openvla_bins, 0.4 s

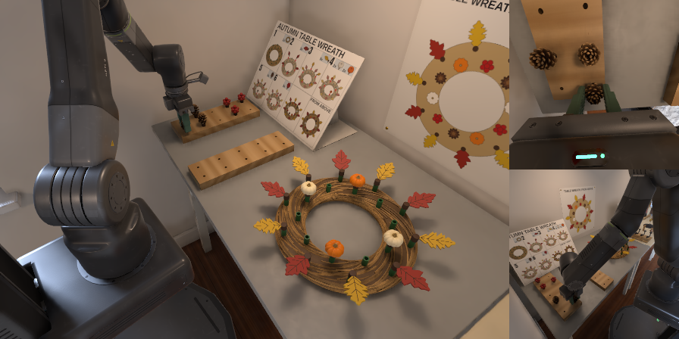R -228 -145 1008, 4 73 68, 52 57 -64, 31. Base. Camera 618, -3 -74 -67

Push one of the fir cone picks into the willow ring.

128 115 117 128 128 128 1 128 128 128
